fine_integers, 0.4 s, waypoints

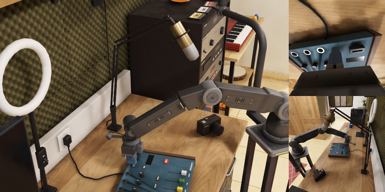R 584 -147 824, 0 0 -100, -55 -83 0, 0. Camera 903 996 1817, -27 -82 -50, -95 32 -2
58394,-14730,82407,30050,-9075,38,0

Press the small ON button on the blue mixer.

58099,-14529,80521,30050,-9075,43,46
